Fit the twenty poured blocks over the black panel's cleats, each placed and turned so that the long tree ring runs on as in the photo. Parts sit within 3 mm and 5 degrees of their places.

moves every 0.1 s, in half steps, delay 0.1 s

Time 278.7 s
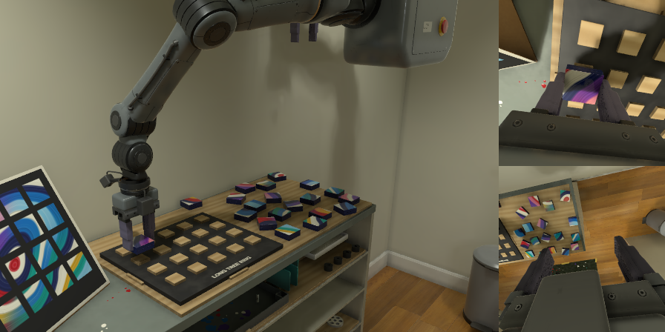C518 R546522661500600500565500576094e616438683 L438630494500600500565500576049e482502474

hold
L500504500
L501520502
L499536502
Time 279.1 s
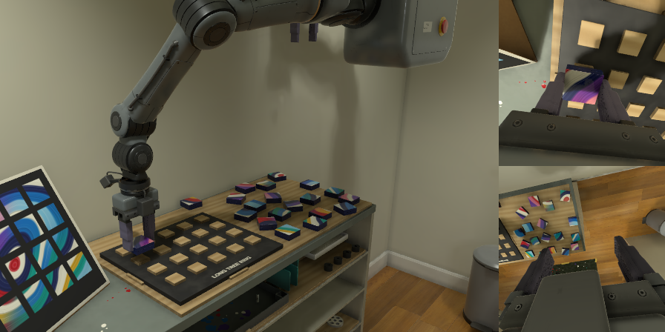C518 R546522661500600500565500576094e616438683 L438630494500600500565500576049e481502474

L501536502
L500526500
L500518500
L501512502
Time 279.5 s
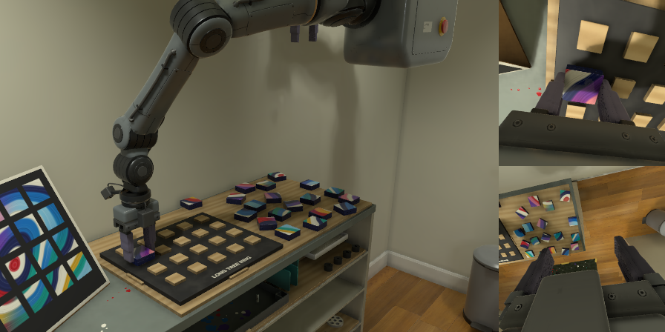C518 R546522661500600500565500576094e616438683 L438638494500600500565500576049e479506479

L498506501
hold
hold
L500500500500500500510
L500500500500500500509
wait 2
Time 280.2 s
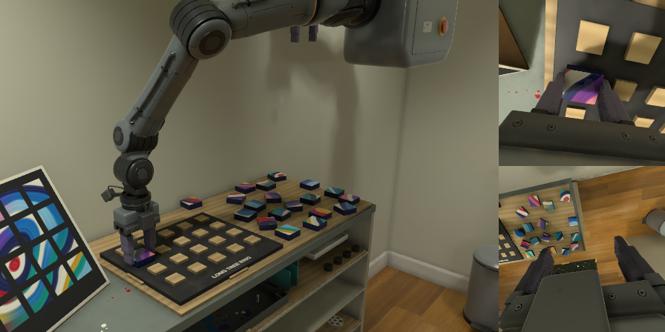C518 R546522661500600500565500576094e616438683 L438639494500600500565500576049e479507480

hold
hold
L500498500
L500490500
L500478500
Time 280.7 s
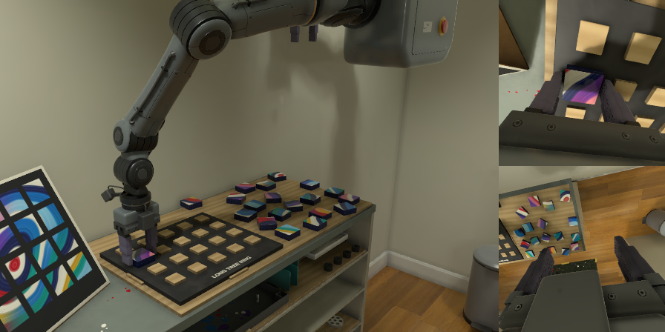C518 R546522661500600500565500576094e616438683 L438639494500600500565500576058e479507479

L500468500
L502464501500500500506
L515474510500494500500
L533490522500486500500
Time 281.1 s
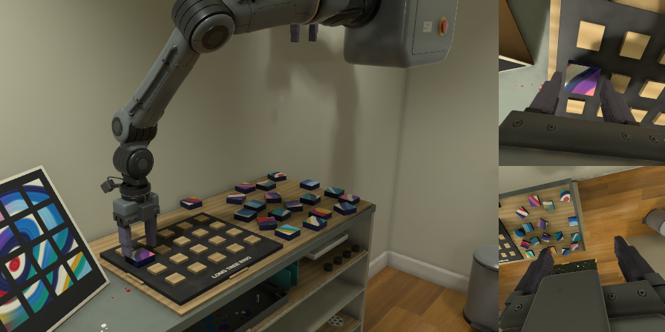C518 R546522661500600500565500576094e616438683 L438633494500600500565500576058e481504475

L558496538500480500500
L576494547500472500500
L589494556500466500500
L597492564499462498500
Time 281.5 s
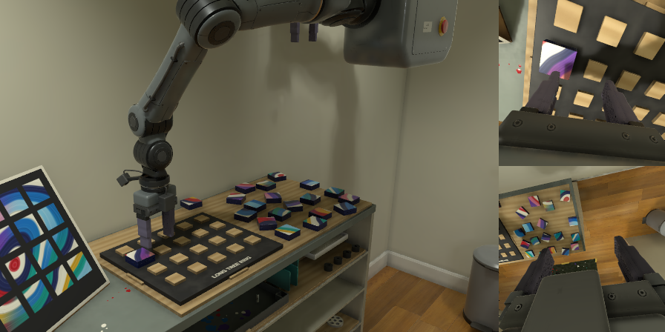C518 R546522661500600500565500576094e616439683 L450630502500600500552500585064e484501471

L603494564501460498500
L601494565502460499500
L603494564500462500500e488506516
L601496565500462500500
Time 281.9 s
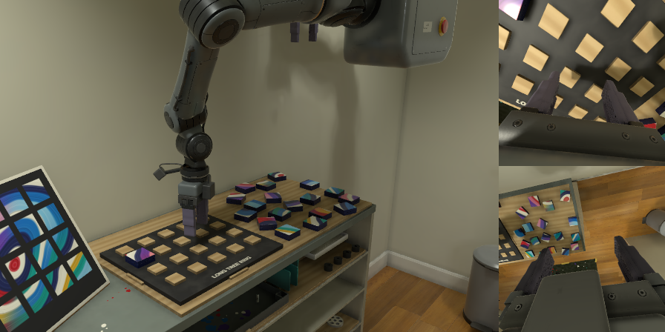C518 R546522660500600500565500576094e616438683 L472629516500600500525500597064e485501469

L599498565500460500500
L603500564499460498500
L601500565499462498500
L601502565500462500500e467546574
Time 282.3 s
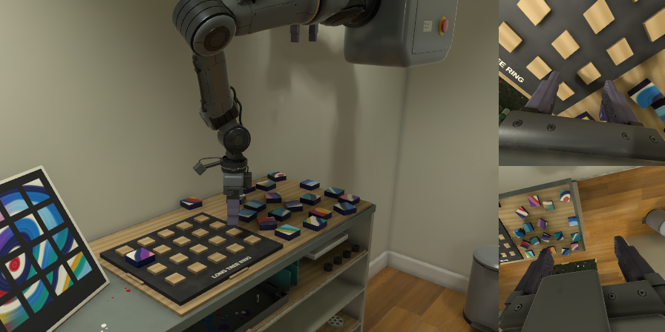C518 R546522661500600500565500576094e616438683 L495628530500600500495500600064e480506477

L601504565500460500500e468554586
L599504565500460500500e477564596
L601504565500460500500e487574608
L604506566500460500500e500582618
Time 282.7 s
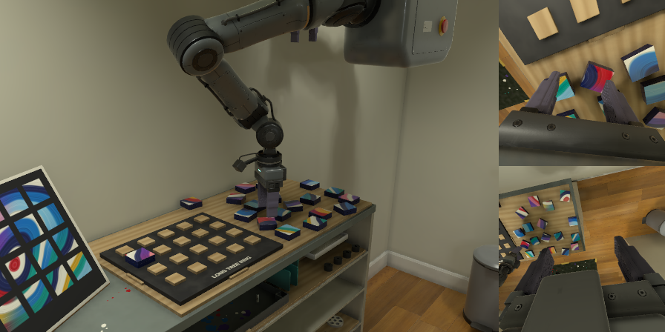C518 R546522661500600500565500576094e616438683 L517629545500600500466500594064e474518496

L603508564499460498500e516584624
L599508564500462500500e533582624
L592508559500464500500e545576616
L584508553500466500500e551564600
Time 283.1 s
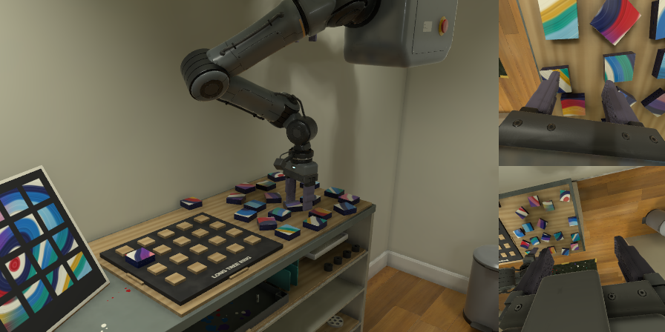C518 R546522661500600500565500576094e616438683 L540630559500600500440500580064e477537522

L561506539500476500500e540538582
L538504525500484500500e523512566
L515502510e510500537
hold
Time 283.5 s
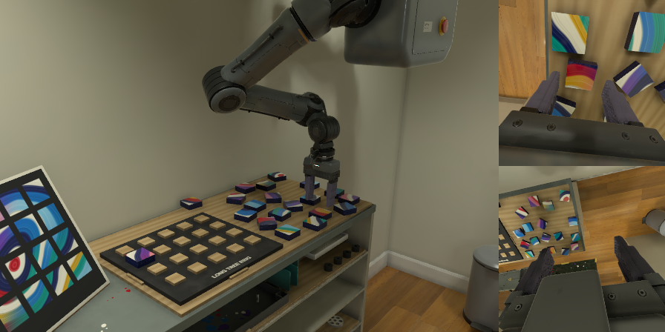C518 R546522661500600500565500576094e616438683 L554632568500600501426500567064e486546541

hold
L500500500
L500502500
L500522500
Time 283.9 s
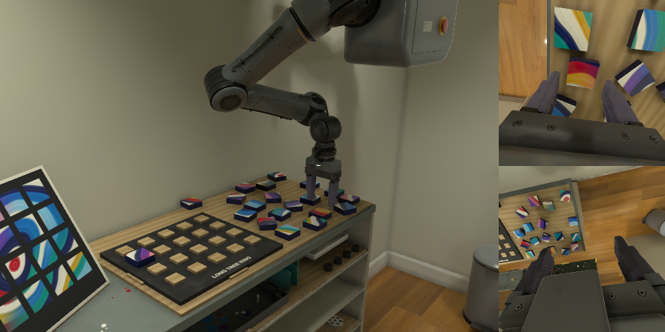C518 R546522661500600500565500576094e616438683 L554632568500600500426500567064e486546542

L498542501
L499542498
L499532498
L500522500
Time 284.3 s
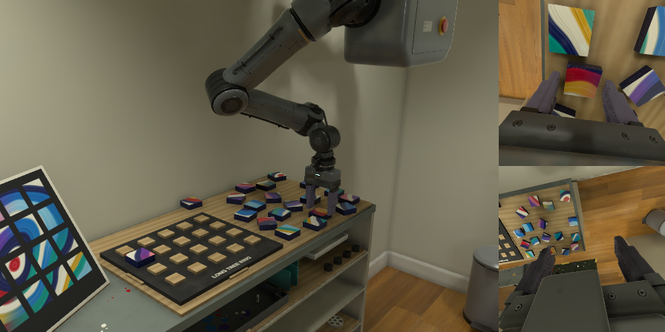C518 R546522661500600500565500576094e616438683 L554639568500600500426500567064e487547540

L498514501
L500506500
hold
hold
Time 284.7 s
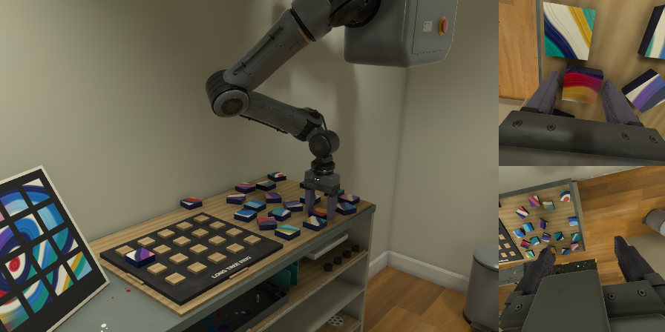C518 R546522661500600500565500576094e616438683 L554642568500600500426500567064e488548539

L500500500500500500476
hold
hold
hold
hold
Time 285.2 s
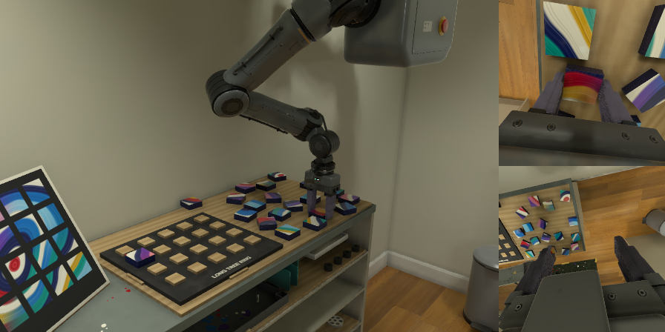C518 R546522661500600500565500576094e616438683 L554642568500600500426500567049e488548539

hold
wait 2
L500476500
L497454497
L482458486
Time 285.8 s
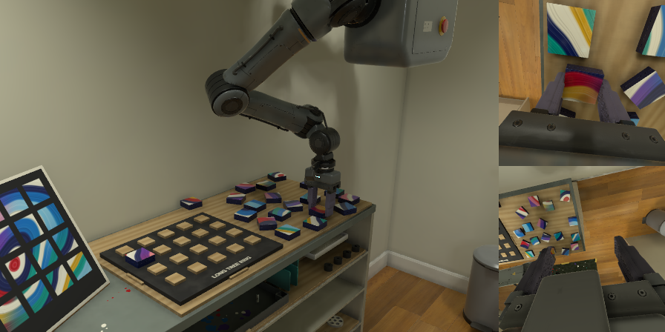C518 R546522661500600500565500576094e616438683 L554639568500600500426500567049e487548539

L465472472e470470473
L443478454e457454442
L427476440
L411476427
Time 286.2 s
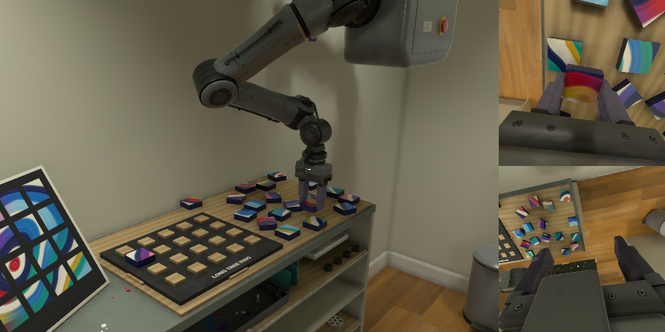C518 R546522661500600500565500576094e616438683 L547633562500600500426500567049e481541532

L402480419
L400484418
L402488418500498500500
L400492418e528414370
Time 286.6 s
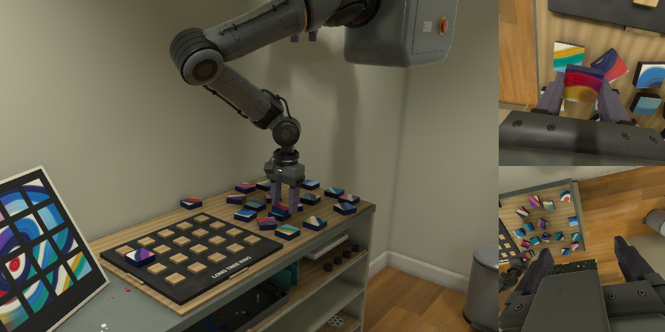C518 R546522660500600500565500576094e616438683 L523628543500600500425500567049e474523500

L399496416e539422387
L398498419
L400500418
L400500418
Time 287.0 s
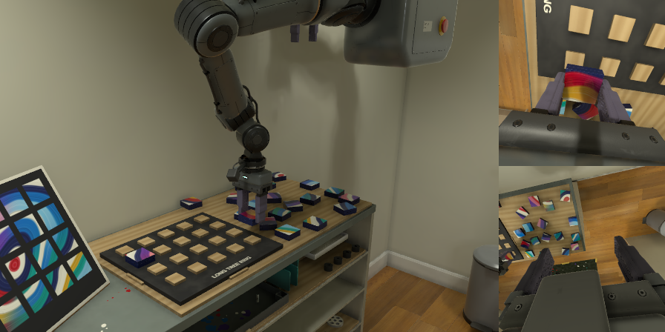C518 R546522661500600500565500576094e616438683 L504627527500600500425500566049e482506474

L399502416
L399504416500498500500
L400506418
L400508418
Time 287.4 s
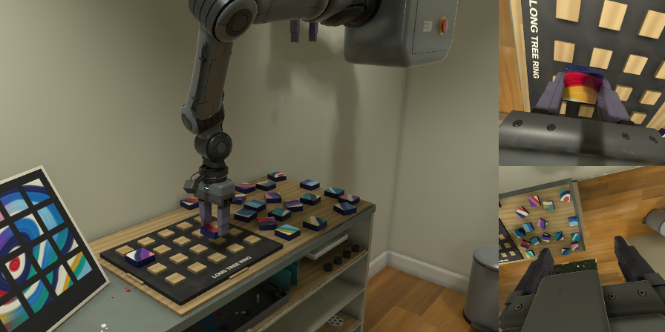C518 R546522661500600500565500576094e616438683 L479628506500600500424500565049e491498463

L401508420
L408508424
L419508435
L441506452
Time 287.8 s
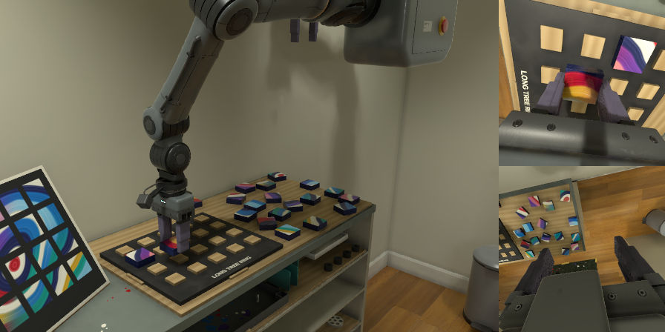C518 R546522660500600500565500576094e616438683 L460629491501600500424500566049e491497463

L462504469
L481502485
hold
hold
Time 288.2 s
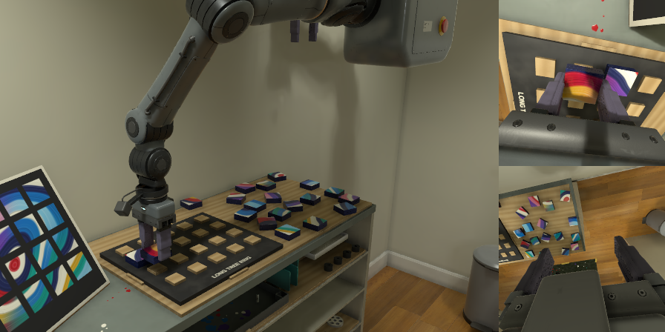C518 R546522661500600500565500576094e616438683 L450630483500600500424500565049e489499465

hold
L500520500
L502538501
L502536501
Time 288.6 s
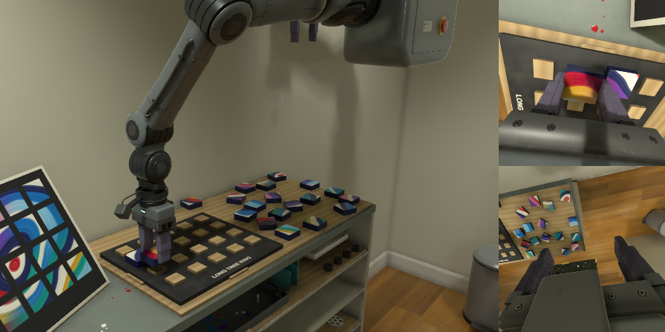C518 R546522660500600500565500576094e616438683 L450632483500600500424500565049e488500466

L500526500
L500518500
L500512500e491504511
L500508500
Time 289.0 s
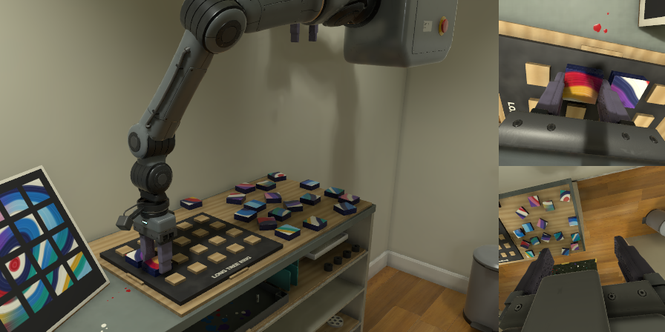C518 R546522661500600500565500576094e616438683 L451639483500600500424500565049e486504469

L500502500
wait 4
L501500498
hold
hold
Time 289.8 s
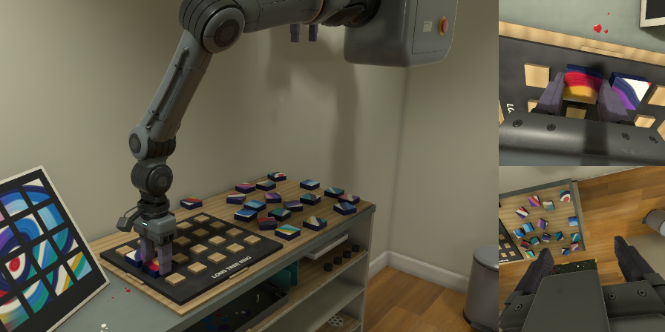C518 R546522661500600500565500576094e616438683 L451639483500600500424500565049e485504470

L499502498500500500510
L500502500500500500505
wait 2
L500498500
L500488500
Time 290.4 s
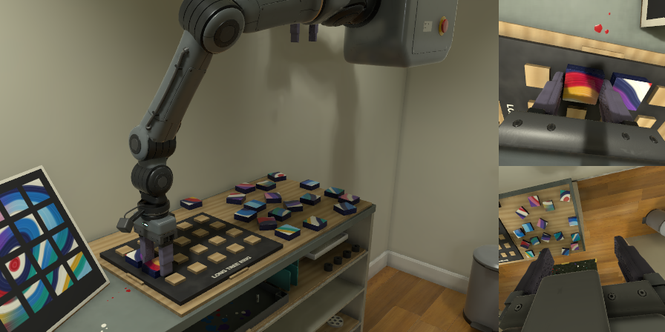C518 R546522661500600500565500576094e616438683 L451640483500600500424500565054e485504470

L500478500
L500468500
L501464502500502500510
L510474514500512500500
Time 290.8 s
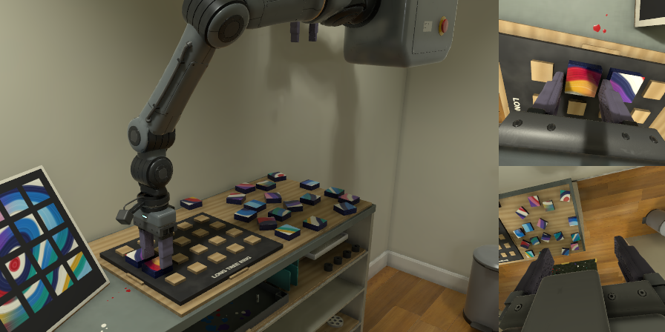C518 R546522661500600500565500576094e616438683 L451634483500600500425500566054e487501467

L525490528499524498500
L540498547500540500500
L551498563500554500500
L560496574500564500500
